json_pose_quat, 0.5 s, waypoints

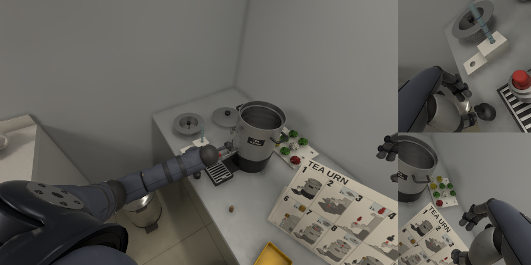R 501 -200 452, 0 0 -100, 98 18 0, 41, tips 15 19 124, 23 75 126, 6 75 126, -10 40 66, -22 39 60. L 508 276 100, 0 1 -100, -51 -86 0, 25, tips 15 -27 125, 23 -67 125, 7 -67 125, -10 -41 66, -22 -39 60. Base. Camera 120 41 763, 61 35 -71, 50 -87 0
{"right": {"position": [0.501, -0.200, 0.452], "rotation": [0.001, 0.640, 0.768, -0.001], "gripper": 0.041, "thumb": [0.015, 0.019, 0.124], "index": [0.023, 0.075, 0.126], "middle": [0.006, 0.075, 0.126], "ring": [-0.010, 0.040, 0.066], "little": [-0.022, 0.039, 0.060]}, "left": {"position": [0.508, 0.276, 0.100], "rotation": [0.003, -0.965, 0.263, 0.002], "gripper": 0.025, "thumb": [0.015, -0.027, 0.125], "index": [0.023, -0.067, 0.125], "middle": [0.007, -0.067, 0.125], "ring": [-0.010, -0.041, 0.066], "little": [-0.022, -0.039, 0.060]}, "base": [0.000, 0.000, 0.000]}

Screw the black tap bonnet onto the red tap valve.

{"right": {"little": [-0.021, 0.039, 0.060]}, "left": {"position": [0.508, 0.275, 0.100], "rotation": [0.003, -0.965, 0.264, 0.002], "gripper": 0.047, "thumb": [0.015, -0.016, 0.124], "index": [0.023, -0.078, 0.125], "middle": [0.007, -0.078, 0.125], "ring": [-0.010, -0.041, 0.065], "little": [-0.021, -0.039, 0.060]}}
